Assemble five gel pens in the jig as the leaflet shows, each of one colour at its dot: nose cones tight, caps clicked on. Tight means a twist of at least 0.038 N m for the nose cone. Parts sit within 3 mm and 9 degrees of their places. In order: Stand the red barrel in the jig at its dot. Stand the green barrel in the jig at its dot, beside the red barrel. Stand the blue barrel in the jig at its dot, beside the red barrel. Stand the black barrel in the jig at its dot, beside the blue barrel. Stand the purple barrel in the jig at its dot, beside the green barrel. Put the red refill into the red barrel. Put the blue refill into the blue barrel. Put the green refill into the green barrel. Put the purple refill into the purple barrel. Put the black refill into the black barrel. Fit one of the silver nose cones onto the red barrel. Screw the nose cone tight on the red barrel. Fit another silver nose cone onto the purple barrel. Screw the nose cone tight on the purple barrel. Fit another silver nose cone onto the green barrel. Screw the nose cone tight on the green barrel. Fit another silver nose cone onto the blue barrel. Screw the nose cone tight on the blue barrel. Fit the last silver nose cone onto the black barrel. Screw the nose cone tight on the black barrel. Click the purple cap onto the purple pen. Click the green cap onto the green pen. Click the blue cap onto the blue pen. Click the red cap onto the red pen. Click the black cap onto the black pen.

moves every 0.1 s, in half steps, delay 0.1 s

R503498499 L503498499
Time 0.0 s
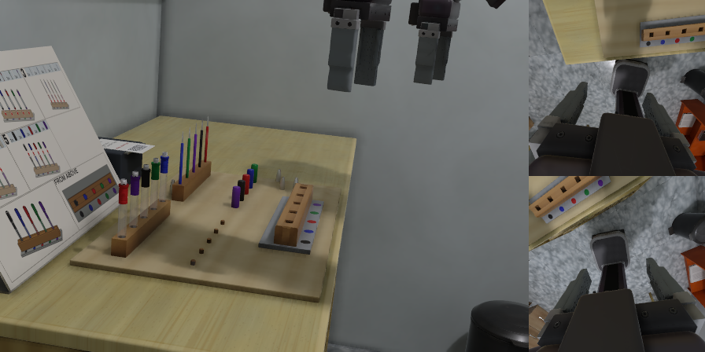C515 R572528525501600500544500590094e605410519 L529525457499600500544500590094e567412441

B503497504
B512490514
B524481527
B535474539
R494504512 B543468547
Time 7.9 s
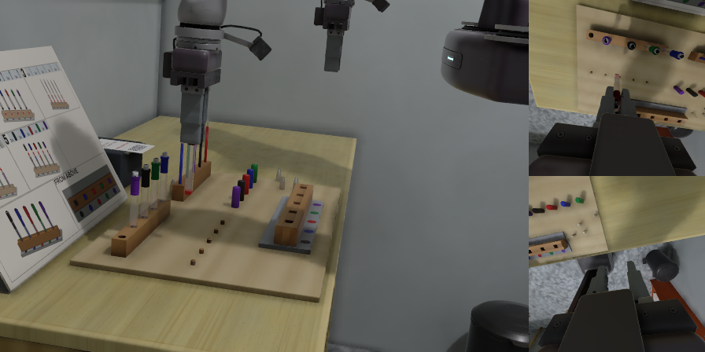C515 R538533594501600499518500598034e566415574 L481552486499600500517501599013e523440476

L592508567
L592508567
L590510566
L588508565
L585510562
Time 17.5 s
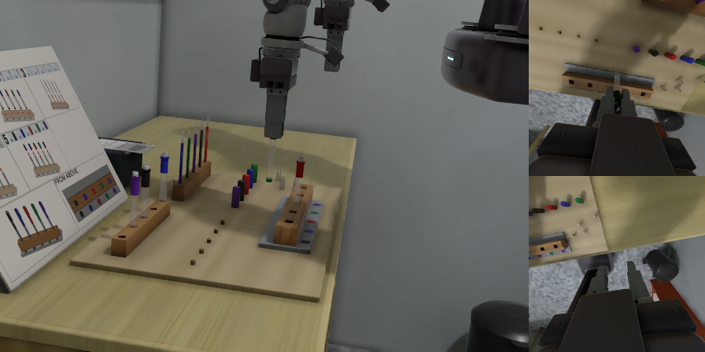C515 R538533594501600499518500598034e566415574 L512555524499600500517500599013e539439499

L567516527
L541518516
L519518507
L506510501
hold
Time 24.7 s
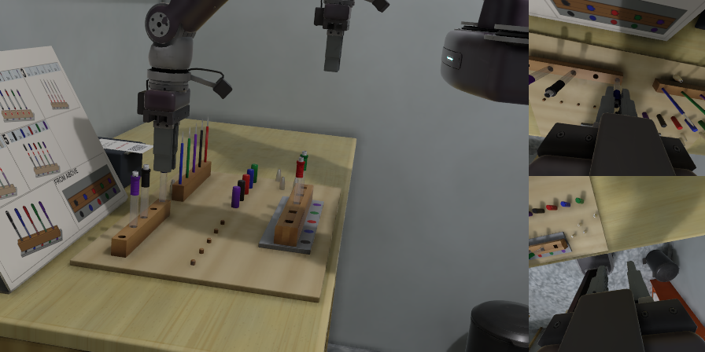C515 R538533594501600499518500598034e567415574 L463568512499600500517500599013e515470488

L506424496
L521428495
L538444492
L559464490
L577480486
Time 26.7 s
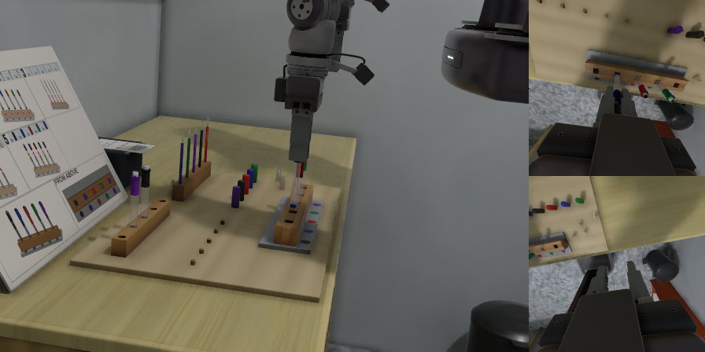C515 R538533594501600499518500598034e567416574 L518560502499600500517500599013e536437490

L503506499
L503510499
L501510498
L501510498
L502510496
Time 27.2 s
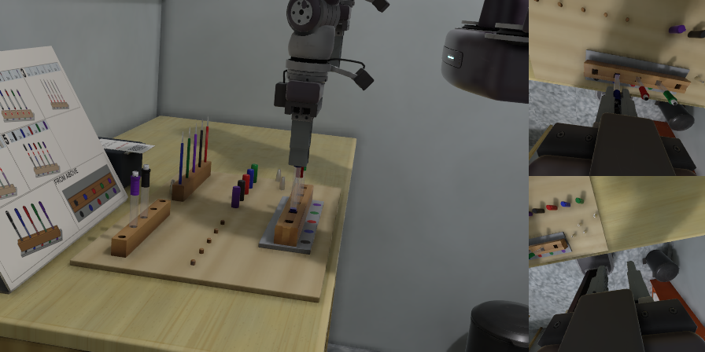C515 R538533594501600499518500598034e567416574 L518562503499600500517500599013e535439491

L504510497
L503510499
L501510498
L501510498
L502510496
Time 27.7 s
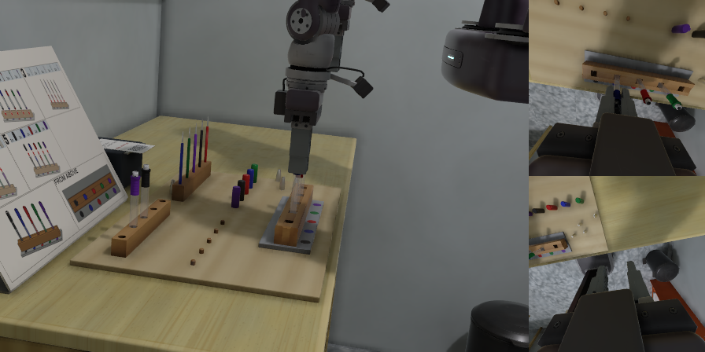C515 R538533594501600499518500598034e567416574 L518565502500600500517500598013e533442492

L502510496
L501510498
L501510498
L504510497
L504508497
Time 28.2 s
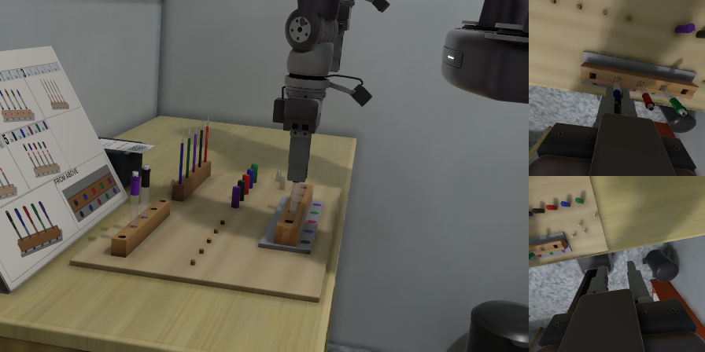C515 R538533594501600499518500598034e567416574 L518568502499600500517500599013e532444493

hold
hold
hold
L501498498500500500521
hold
hold
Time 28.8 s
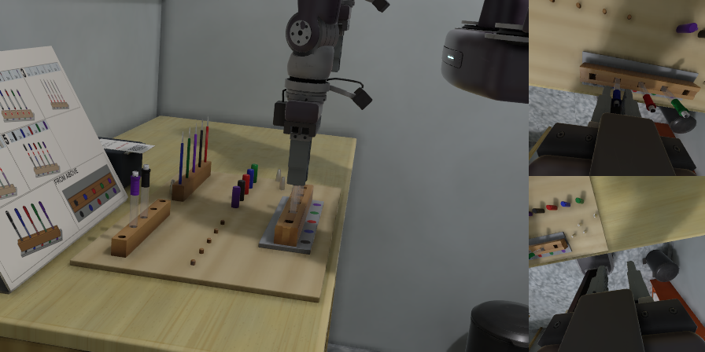C515 R538533594501600499518500598034e567416574 L518569502499600500517500599034e532445493

hold
L501492498
L501478498
L495462497
L487450495
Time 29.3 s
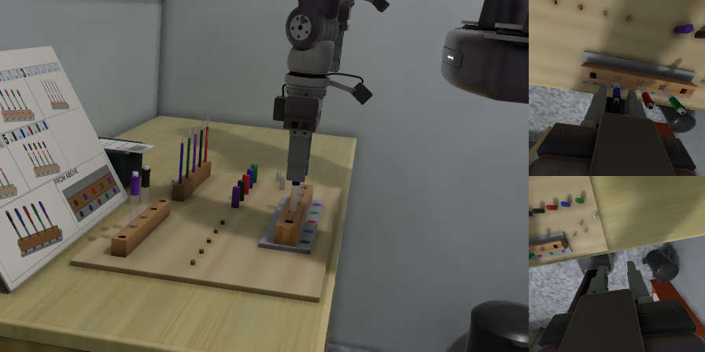C515 R538533594501600499518500598034e567416574 L517565502499600500517500598034e533441491

L471450492
L451458486
L433470481
L414480479
L405490476
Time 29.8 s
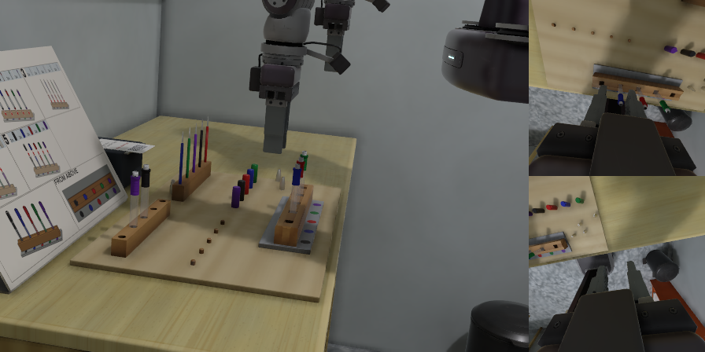C515 R538533594501600499518500598034e566416574 L503555499500600500517500599034e530437484

L400494476
L401496474
L401496474
L403496475
L404498478
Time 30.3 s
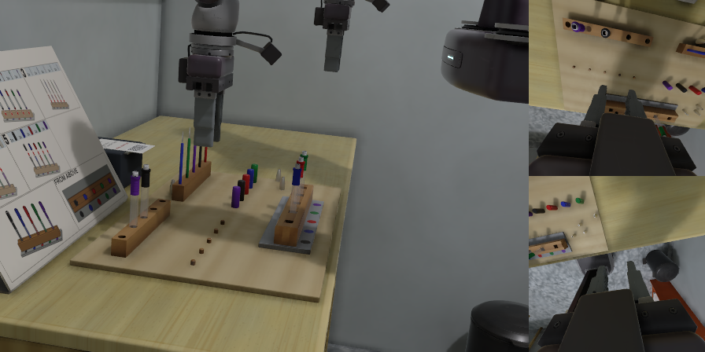C515 R538533594501600499518500598034e567415574 L476554493500600500517500599034e520446478

L414500479
L429504481
L450508488
L474514493
L492514498
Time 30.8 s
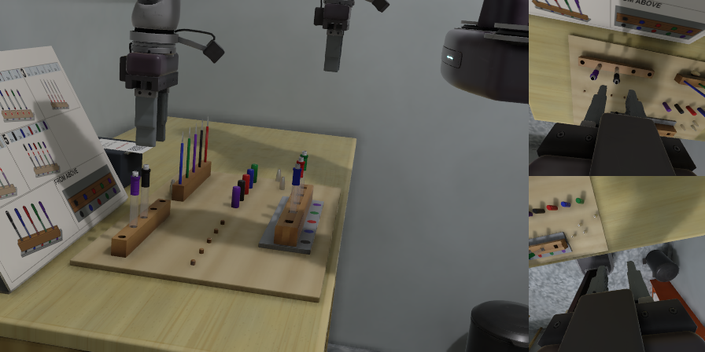C515 R538533594501600499518500598034e567415574 L460555489500600500517500599034e513457475

hold
L501500498
hold
hold
L503512499
L503528499
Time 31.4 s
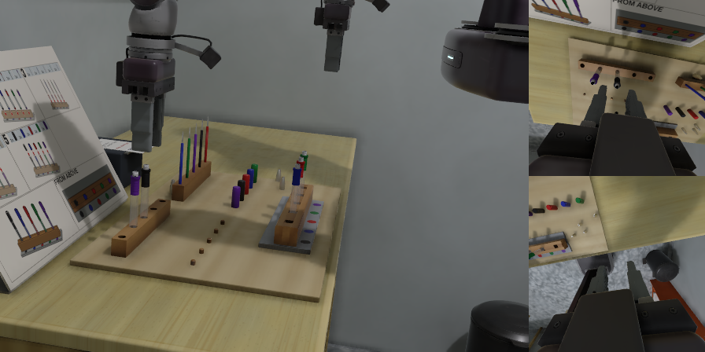C515 R538533594501600499518500598034e567415574 L459557489499600500517500599034e513458475

L503544499
L503546499
L503542499
L503534499
L503522499
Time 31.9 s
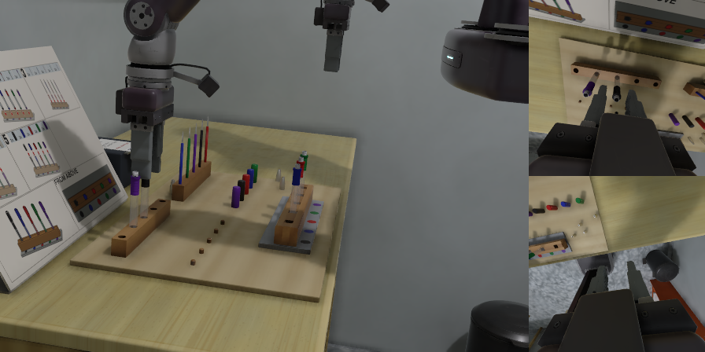C515 R538533594501600499518500598034e567415574 L459569489499600500517500599034e511467476

L503512499
hold
L501500498
L501498498500500500466
hold
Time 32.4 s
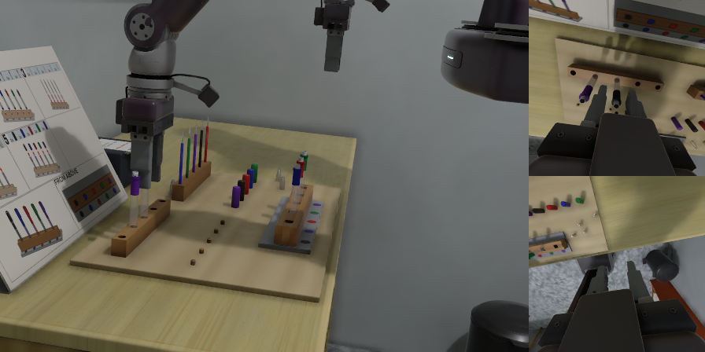C515 R538533594501600499518500598034e567415574 L459571489499600500517500599019e511469476

hold
hold
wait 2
L501480498
L501462498
L504436497
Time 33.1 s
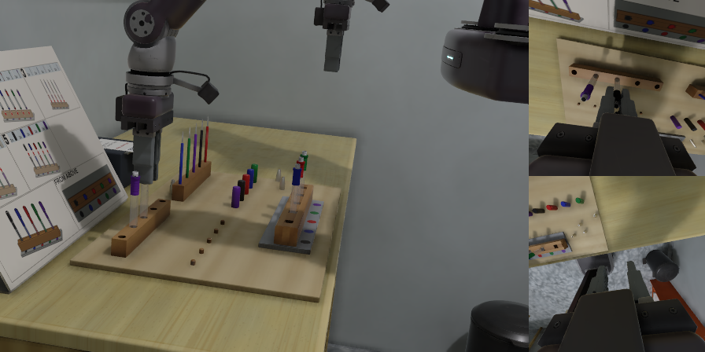C515 R538533594501600499518500598034e567415574 L459567489499600500517500599013e511466475

L510422498
L525426499
L542446501
L563466501
L581480499
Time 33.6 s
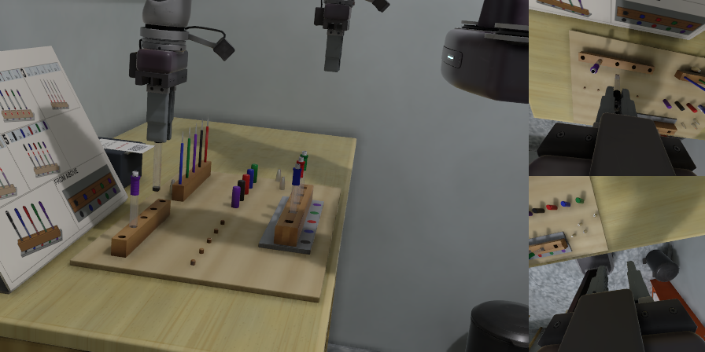C515 R538533594501600499518500598034e567415574 L467552489499600500517500599013e517448475

L599494499
L608504499
L614510500
L613510499
L613510499
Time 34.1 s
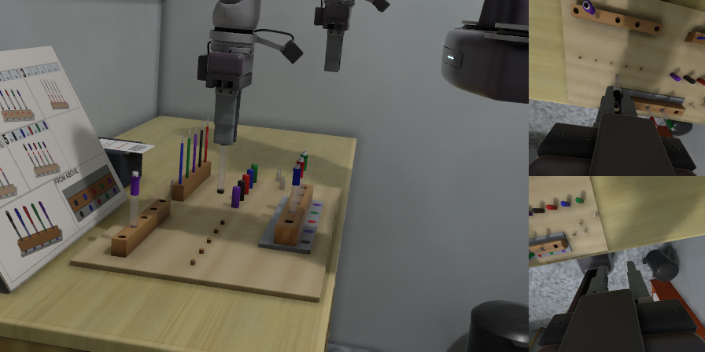C515 R538533594501600499518500598034e567416574 L494553489498600500517500599013e528436477

L608512499
L593518498
L572522499
L541524499
L519522498
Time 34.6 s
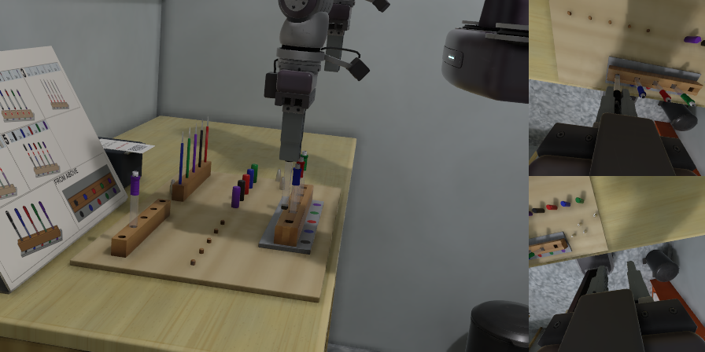C515 R538533594501600499518500598034e566416574 L515558489499600500517500599013e533435481

hold
L504502497
hold
hold
hold
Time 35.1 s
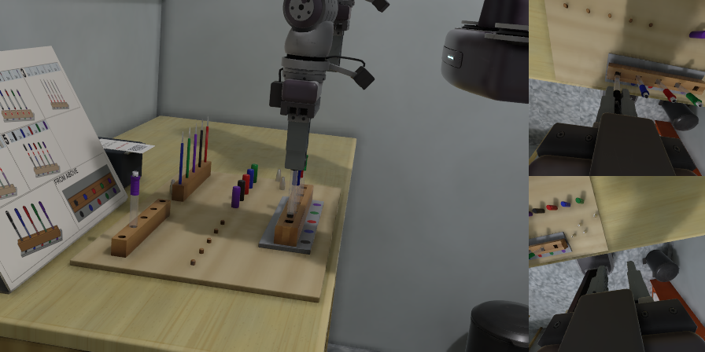C515 R538533594501600499518500598034e567416574 L516560489500600500517500599013e532436481

L500504500
L500508500
L500510500
L501510498
L503510499
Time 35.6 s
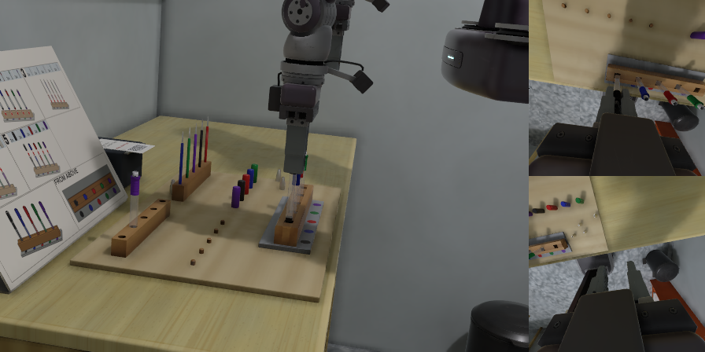C515 R538533594501600499518500598034e567416574 L515562489500600500517500599013e531438482

L503510499
L503510499
L501510498
L501510498
L504510497
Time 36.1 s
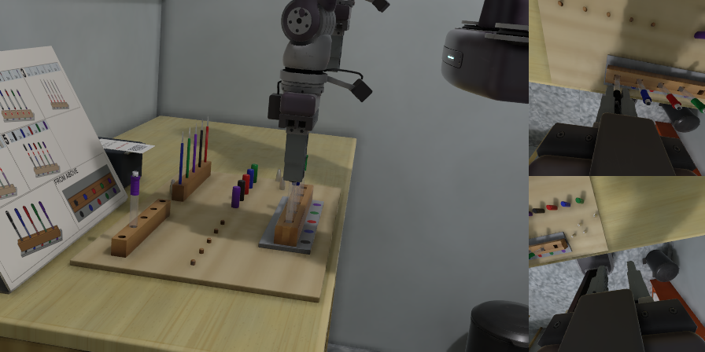C515 R538533594501600499518500598034e567416574 L515565490500600500517500599013e530441483

L504510497
L503510499
L503510499
L504512497
L504510497
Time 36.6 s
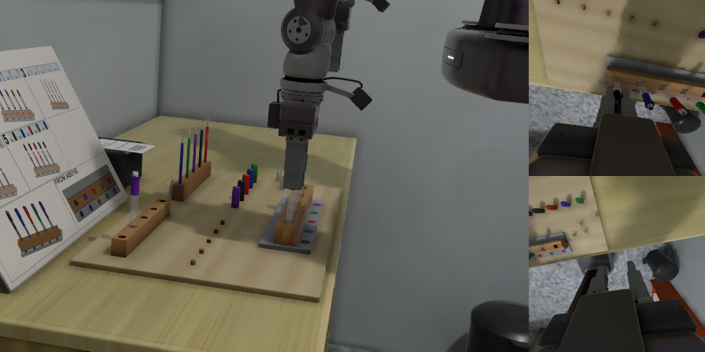C515 R538533594501600499518500598034e567416574 L516568489500600500517500599013e529444483

hold
L501500498
hold
hold
L503500499500500500521
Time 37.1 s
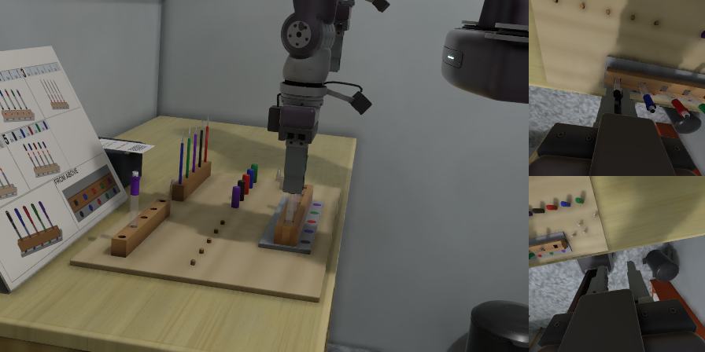C515 R538533594501600499518500598034e567416574 L516569489500600500517500599013e528444483

hold
hold
L501498498
L501490498
L501476498
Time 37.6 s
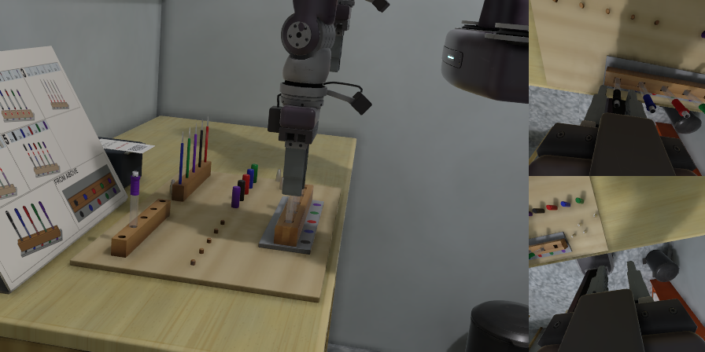C515 R538533594501600499518500598034e567416574 L516569489500600500517500599034e529444483

L495462497
L484452496
L471450492
L452458489
L433470486
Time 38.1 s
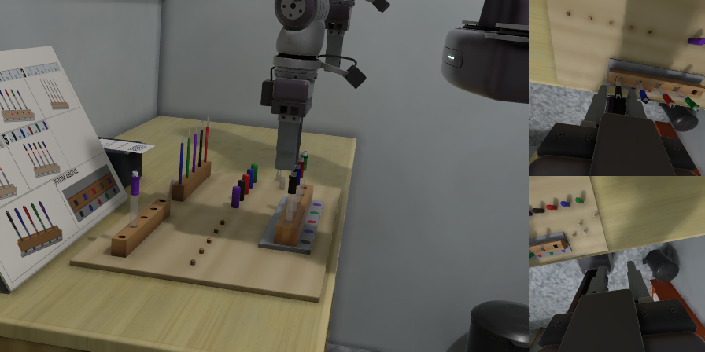C515 R538533594501600499518500598034e567416574 L509558488499600500517500598034e531436479

L415482481500500500500
L405488479
L402492477
L400494476
L401496478
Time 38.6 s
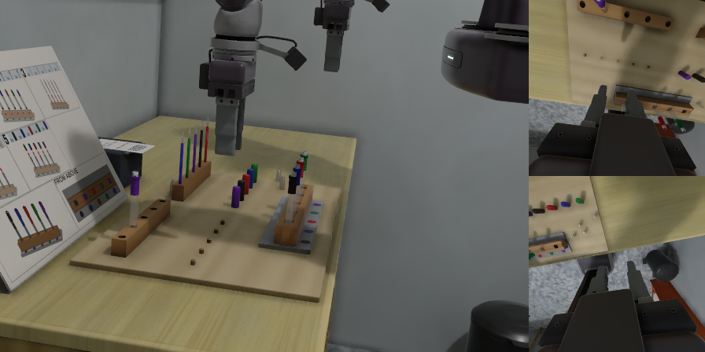C515 R538533594501600499518500598034e567415574 L485554483500600500517500598034e523441473

L403498479
L405498479
L413500480
L429504484
L452508489
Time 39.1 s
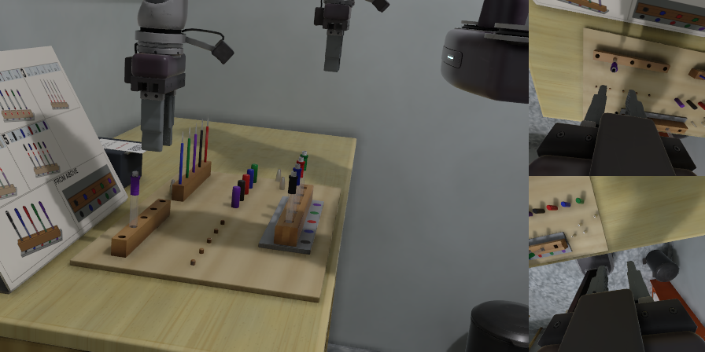C515 R538533594501600499518500598034e567415574 L461554478500600500517500598034e513453469

L474512493
L492512498
L500506500
hold
hold
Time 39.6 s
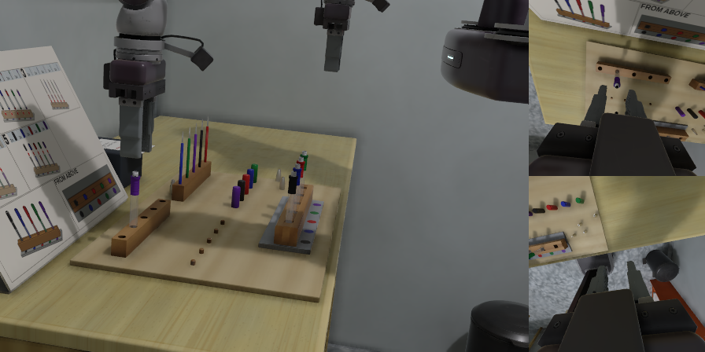C515 R538533594501600499518500598034e567415574 L457556478499600500517500599034e512457468

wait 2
L501514498
L503530499
L504542497
L503546499
L501542498
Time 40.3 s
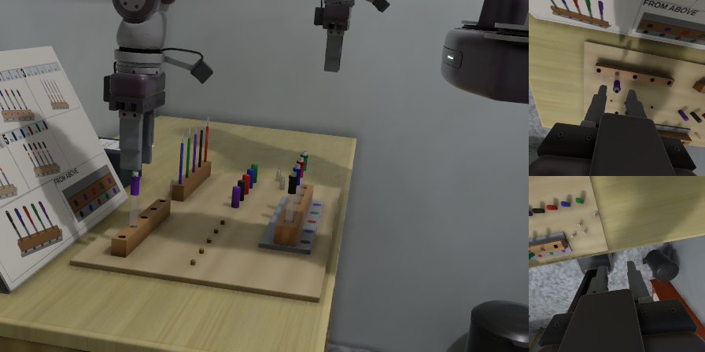C515 R538533594501600499518500598034e567415574 L457563477500600500517500599034e510464469

L503534499
L503520499
L503512499
hold
L501500498
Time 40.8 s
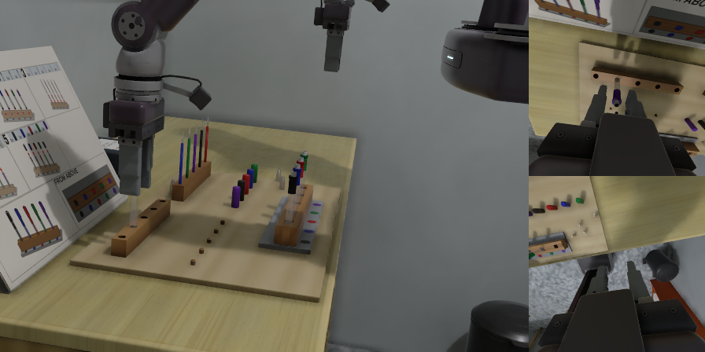C515 R538533594501600499518500598034e567415574 L457570477500600500517500599034e509468469

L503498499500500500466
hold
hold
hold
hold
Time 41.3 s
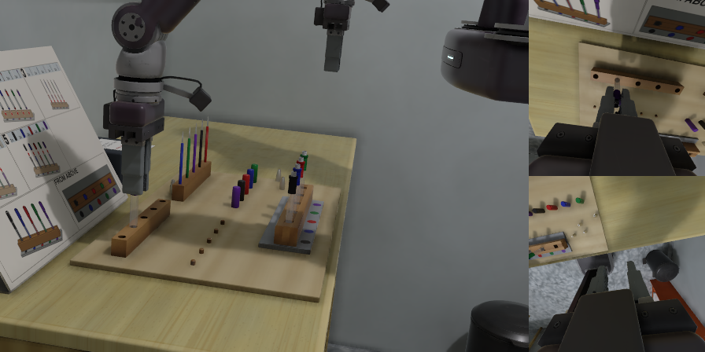C515 R538533594501600499518500598034e567415574 L458570477500600500517500599013e509468469

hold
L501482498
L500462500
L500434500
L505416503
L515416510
